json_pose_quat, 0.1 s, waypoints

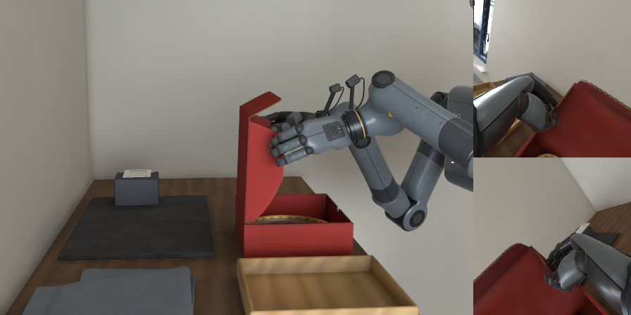R 574 -153 249, 78 60 -17, 61 -80 0, 16, tips 16 32 122, 25 64 124, 6 64 125, -14 64 120. L 600 105 246, 61 -66 -44, -74 -68 0, 13, tips 16 -33 123, 25 -63 125, 6 -62 125, -14 -66 121. Base. Camera 915 1430 454, -16 -97 -17, -99 17 0
{"right": {"position": [0.574, -0.153, 0.249], "rotation": [0.206, -0.724, -0.245, -0.611], "gripper": 0.016, "thumb": [0.016, 0.032, 0.122], "index": [0.025, 0.064, 0.124], "middle": [0.006, 0.064, 0.125], "ring": [-0.014, 0.064, 0.120]}, "left": {"position": [0.600, 0.105, 0.246], "rotation": [0.212, 0.777, -0.342, 0.484], "gripper": 0.013, "thumb": [0.016, -0.033, 0.123], "index": [0.025, -0.063, 0.125], "middle": [0.006, -0.062, 0.125], "ring": [-0.014, -0.066, 0.121]}, "base": [0.000, 0.000, 0.000]}

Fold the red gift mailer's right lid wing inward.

{"right": {"position": [0.570, -0.144, 0.249], "rotation": [0.233, -0.712, -0.277, -0.602], "gripper": 0.028, "thumb": [0.016, 0.024, 0.123], "index": [0.026, 0.070, 0.124], "middle": [0.006, 0.071, 0.124], "ring": [-0.015, 0.070, 0.121]}, "left": {"position": [0.594, 0.097, 0.246], "rotation": [0.235, 0.761, -0.378, 0.473], "gripper": 0.023, "thumb": [0.017, -0.026, 0.123], "index": [0.025, -0.066, 0.124], "middle": [0.006, -0.066, 0.125], "ring": [-0.015, -0.070, 0.121]}, "base": [0.000, 0.000, 0.001]}
